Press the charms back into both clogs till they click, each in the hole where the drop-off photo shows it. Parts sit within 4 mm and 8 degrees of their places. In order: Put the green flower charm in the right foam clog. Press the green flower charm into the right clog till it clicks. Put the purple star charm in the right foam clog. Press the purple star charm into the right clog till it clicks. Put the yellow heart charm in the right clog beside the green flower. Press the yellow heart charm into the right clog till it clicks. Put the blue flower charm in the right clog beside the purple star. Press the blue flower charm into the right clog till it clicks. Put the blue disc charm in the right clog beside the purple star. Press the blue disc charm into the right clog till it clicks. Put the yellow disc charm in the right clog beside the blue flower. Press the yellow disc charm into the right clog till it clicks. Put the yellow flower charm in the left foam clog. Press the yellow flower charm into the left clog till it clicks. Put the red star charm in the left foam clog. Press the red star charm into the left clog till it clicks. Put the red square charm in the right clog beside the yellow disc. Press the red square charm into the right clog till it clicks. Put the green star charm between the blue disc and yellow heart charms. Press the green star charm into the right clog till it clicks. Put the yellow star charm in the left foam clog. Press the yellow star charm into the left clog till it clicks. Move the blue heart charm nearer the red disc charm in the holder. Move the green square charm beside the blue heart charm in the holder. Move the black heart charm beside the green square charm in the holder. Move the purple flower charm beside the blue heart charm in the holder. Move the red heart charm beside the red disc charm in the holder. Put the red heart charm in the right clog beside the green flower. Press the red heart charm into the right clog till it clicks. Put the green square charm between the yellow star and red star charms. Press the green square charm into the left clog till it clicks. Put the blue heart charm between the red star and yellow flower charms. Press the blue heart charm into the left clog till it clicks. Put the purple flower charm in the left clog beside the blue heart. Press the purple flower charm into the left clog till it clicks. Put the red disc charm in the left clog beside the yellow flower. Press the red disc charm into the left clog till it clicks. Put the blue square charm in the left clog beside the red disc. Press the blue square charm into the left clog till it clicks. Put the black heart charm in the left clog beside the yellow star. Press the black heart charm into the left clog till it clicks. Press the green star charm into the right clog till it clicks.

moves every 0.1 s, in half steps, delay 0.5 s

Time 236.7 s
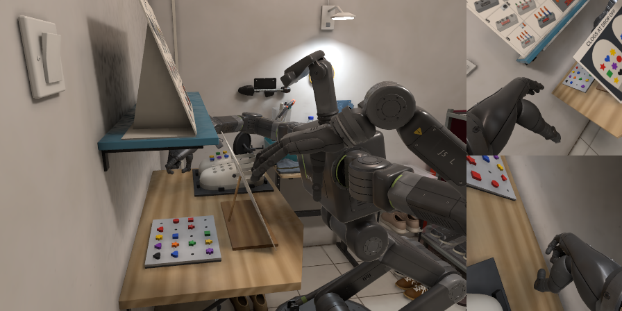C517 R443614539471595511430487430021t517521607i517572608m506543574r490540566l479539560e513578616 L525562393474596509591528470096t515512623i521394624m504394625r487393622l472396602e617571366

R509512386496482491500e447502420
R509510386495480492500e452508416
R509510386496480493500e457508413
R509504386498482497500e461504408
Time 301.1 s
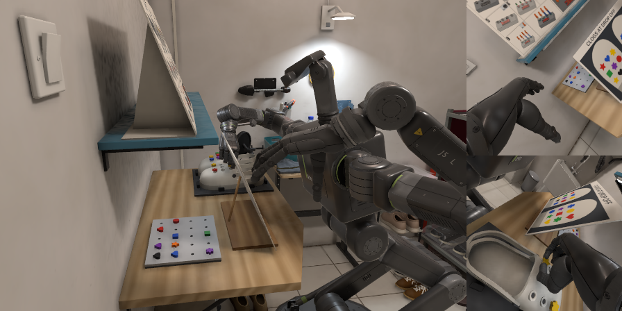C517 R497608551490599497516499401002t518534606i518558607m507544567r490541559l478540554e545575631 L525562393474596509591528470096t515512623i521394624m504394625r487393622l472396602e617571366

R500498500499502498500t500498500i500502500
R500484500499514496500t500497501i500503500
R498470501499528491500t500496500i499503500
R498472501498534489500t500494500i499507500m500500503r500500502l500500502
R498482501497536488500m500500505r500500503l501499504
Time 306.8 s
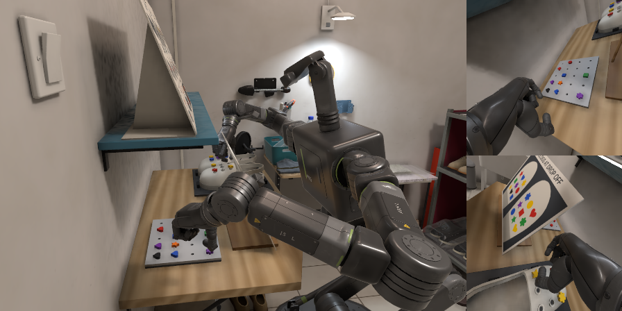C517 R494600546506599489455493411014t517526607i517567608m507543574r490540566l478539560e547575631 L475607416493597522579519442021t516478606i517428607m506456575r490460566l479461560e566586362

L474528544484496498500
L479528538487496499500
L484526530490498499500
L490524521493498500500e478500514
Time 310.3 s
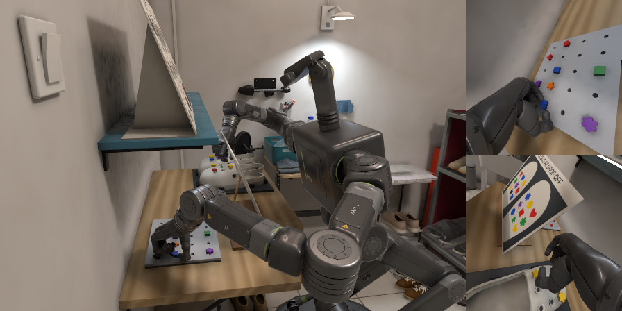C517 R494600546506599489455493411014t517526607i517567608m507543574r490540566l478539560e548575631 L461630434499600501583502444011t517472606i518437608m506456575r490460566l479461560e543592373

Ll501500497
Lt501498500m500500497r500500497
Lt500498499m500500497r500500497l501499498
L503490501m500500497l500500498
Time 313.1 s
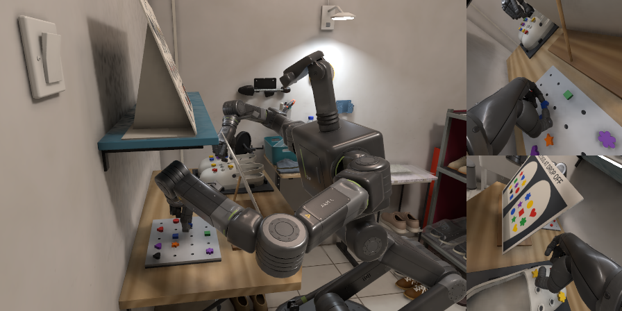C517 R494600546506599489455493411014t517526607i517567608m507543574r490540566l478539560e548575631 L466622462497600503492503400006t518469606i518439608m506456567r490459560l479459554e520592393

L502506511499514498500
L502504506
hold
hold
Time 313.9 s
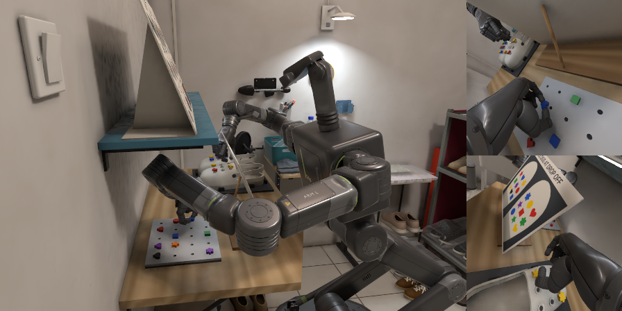C517 R494600546506599489455493411014t517526607i517567608m507543574r490540566l478539560e547575631 L466623471501600501461502408006t517469607i518439608m506456567r490458559l479459554e513590405

L503512498
L503524498501502502500
L503528498
L501520497
L502512499
L502508499
L502504499
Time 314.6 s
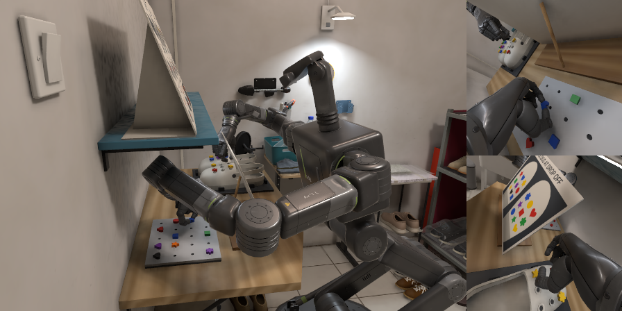C517 R494600546506599489455493411014t517526607i517567608m507543574r490540566l478539560e547575631 L466625471501600501461502408006t517469607i518439608m506456567r490458559l479459554e513591404

hold
hold
hold
L502500499i500502499
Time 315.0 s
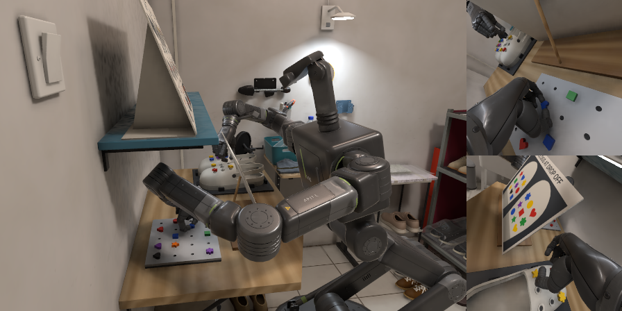C517 R494600546506599489455493411014t517526607i517567608m507543574r490540566l478539560e547575631 L466629471500600502460502408006t517469607i518439608m506456567r490458559l479459554e514593404

Lt501500500i500501500
Lt500501500i500499500
Lt500502500i500498500
L502488499t500503500i500497500
L503476498500498500500t500504500i500497500
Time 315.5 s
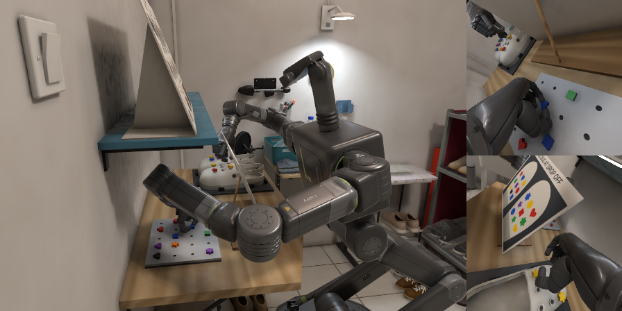C517 R494600546506599489455493411014t517526607i517567608m507543574r490540566l478539560e547575631 L466629471500600502460502408006t517469607i518439608m506456567r490458559l479459554e514594404

L508466495501492497500t499508500i499491499m500500503r500500502l500500502
L513466491498486494500t499505500m500500505r500501505l500502503
L522472486497478492500i499495500m500500506
L527482482498470489500r500502503l501501503e521490462
L531490477498464487500m500500503r500500502l500500502
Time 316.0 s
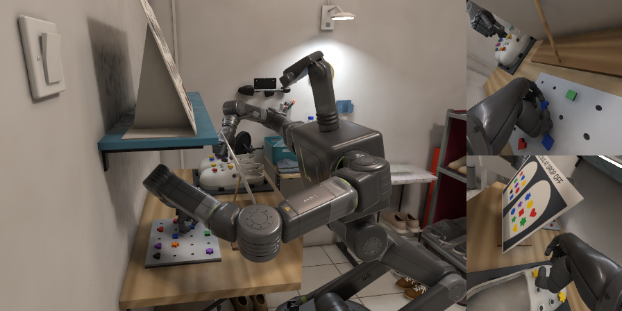C517 R494600546506599489455493411014t517526607i517567608m507543574r490540566l478539560e547575631 L466629471500600502460502408010t518471607i518437608m506456567r490458559l479459554e514593404

L531492477497464485500r500500502l500500502
L531494477498464487500
L529496479500466488500
L527500480500470488500
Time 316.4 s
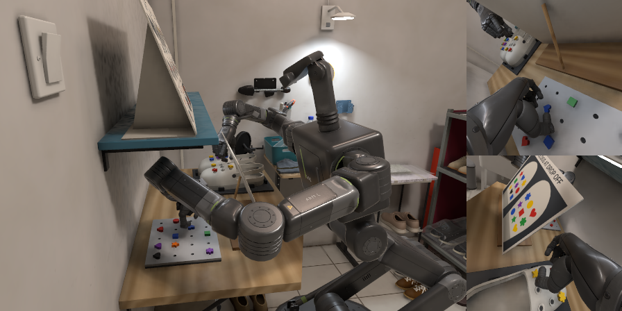C517 R494600546506599489455493411014t517526607i517567608m507543574r490540566l478539560e547575631 L469623469504600501471502404020t517477607i517429608m506456572r490459564l478461557e516591399

L524504482501474490500
L518510488500480493500
L513514491501486494500
L508512495
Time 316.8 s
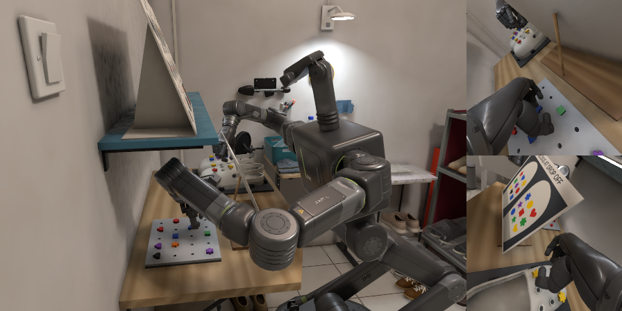C517 R494600546506599489455493411014t517526607i517567608m507543574r490540566l478539560e548575631 L474622465513599501493502400020t517477607i517429608m506456574r490459566l478461559e521591392

hold
hold
hold
hold
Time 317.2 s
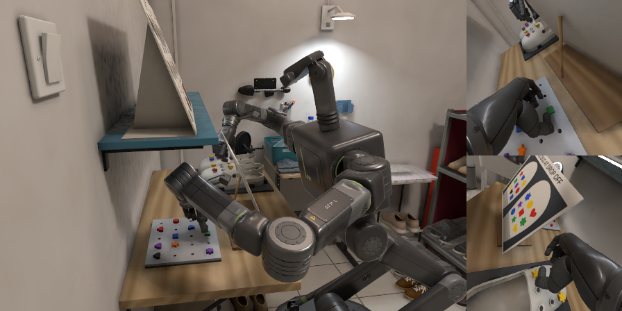C517 R494600546506599489455493411014t517526607i517567608m507543574r490540566l478539560e548575631 L479623462519598504513502401020t517477607i517429608m506456574r490459566l478461559e527593385

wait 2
L502516499500498500500t501495500i501505500
L502530499
L502530499i500505500
L501514497i500505500
L502504499t500499500i500505500
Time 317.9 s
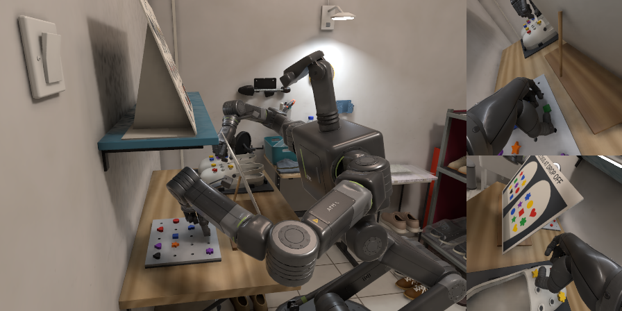C517 R494600546506599489455493411014t517526607i517567608m507543574r490540566l478539560e548575631 L480625461520598505515502401020t517477607i517429608m506456574r490459566l478461559e528593385

Lt500498500i501505500
Lt500497500i501505500
Lt500496500i501505500
Lt500496500i500501500
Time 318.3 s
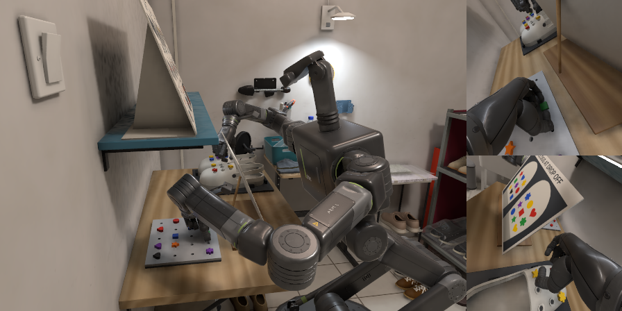C517 R494600546506599489455493411014t517526607i517567608m507543574r490540566l478539560e548575631 L480630461520598505516502401012t518472607i517435608m506456574r490459566l478461559e528596385

Lt500498499i500501499
Li500504498m500500499r500500499
Lm500500497r500500497l501499498
Lt500498499i501505498
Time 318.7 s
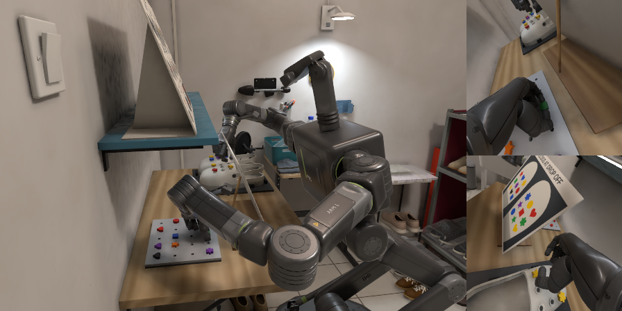C517 R494600546506599489455493411014t517526607i517567608m507543574r490540566l478539560e548575631 L480630461520598505516502401007t518470607i518440608m506456574r490459566l478461559e528596385

Lm500500497r500500497l501500497
Lm500500497r500500497l500500498
Lm500500497l500500498
L502490499
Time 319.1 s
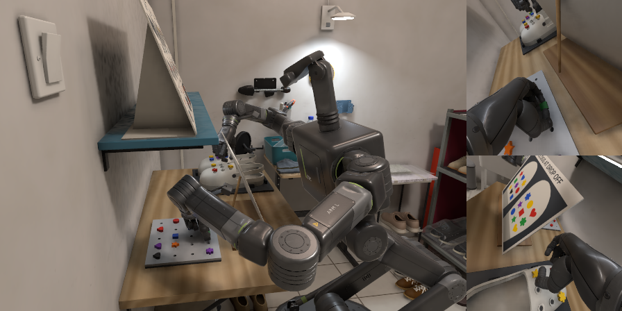C517 R494600546506599489455493411014t517526607i517567608m507543574r490540566l478539560e548575631 L480630461520598505516502401006t518469606i518441608m506456573r490459565l479461559e528596385

L501482497500498500500m500500497r499499498l500499498
L493470497500494500500
L488466496500490500500e494478499
L472470494502480499500
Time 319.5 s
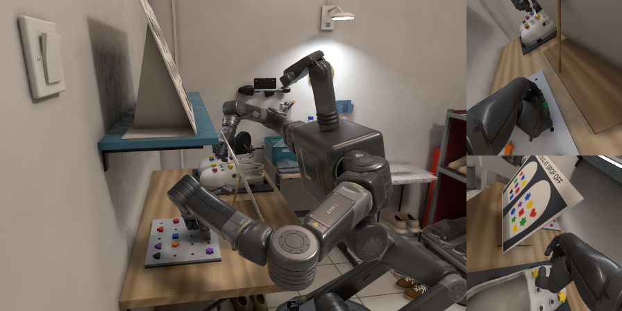C517 R494600546506599489455493411014t517526607i517567608m507543574r490540566l478539560e548575631 L480630461520598505516502401005t518468606i518441608m506456570r491460561l479460556e528596385

L463480491502472496500
L463488491502466499500
L470488494500464500500
L480490494499468503500
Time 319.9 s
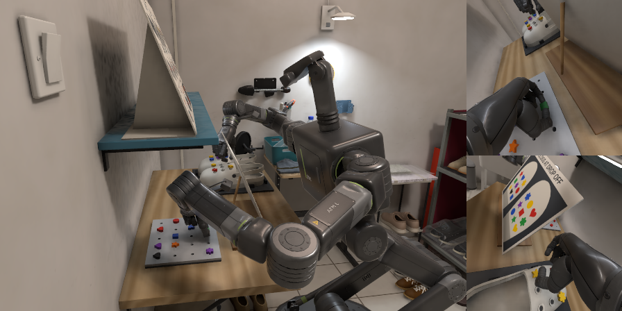C517 R494600546506599489455493411014t517526607i517567608m507543574r490540566l478539560e548575631 L478625461520598506519502402005t518468606i518441609m507456566r490459559l478459554e528594385

L488494496499472503500
L493502497498480504500
L493508497499486503500
L496506498498492501500
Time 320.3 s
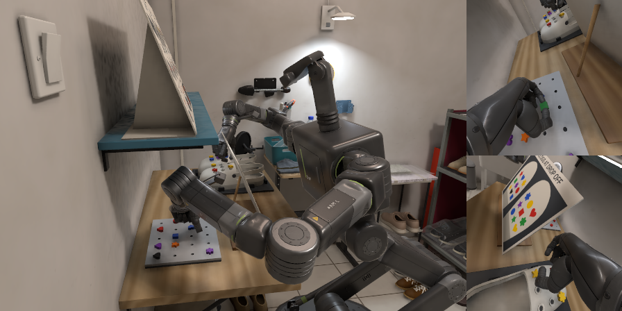C517 R494600546506599489455493411014t517526607i517567608m507543574r490540566l478539560e548575631 L472623460520597510537502407005t518468606i518441608m507456566r490459559l478459554e527592385

L501502497500496500500
hold
hold
hold
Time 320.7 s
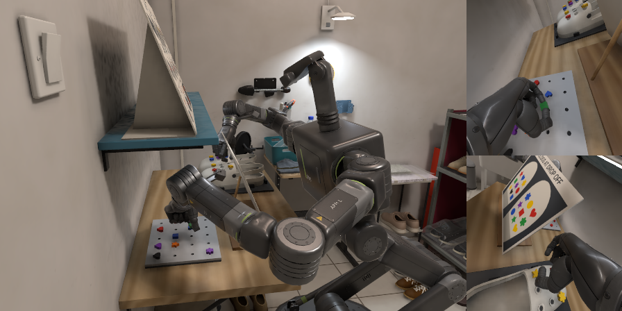C517 R494600546506599489455493411014t517526607i517567608m507543574r490540566l478539560e548575631 L468622460516598513553502415005t518468606i518441608m507456566r490459559l478459554e529591383

hold
hold
hold
L503512501
